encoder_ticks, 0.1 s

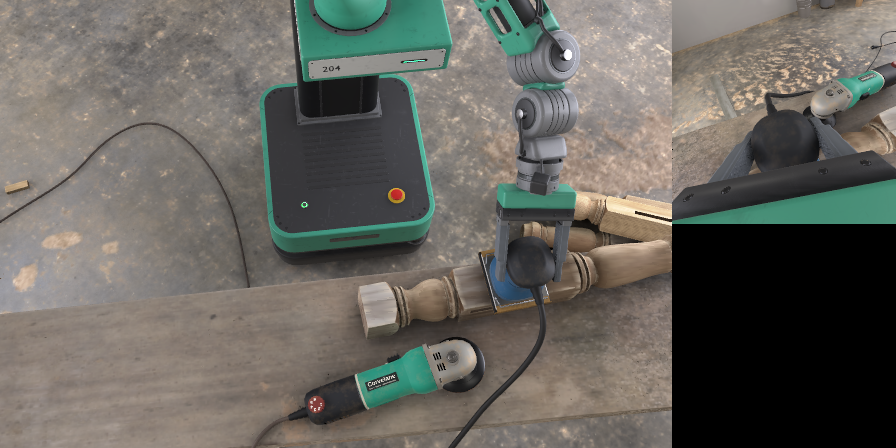R joints -35 7 49 72 29 12 26, 657 220 198, 71 -8 -70, -12 -99 -1, 78. Torso joints 497. Camera 1019 -131 1243, -42 4 -91, 11 99 0
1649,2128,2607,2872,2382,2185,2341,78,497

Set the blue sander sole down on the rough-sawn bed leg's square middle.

1649,2127,2613,2878,2377,2176,2346,68,498
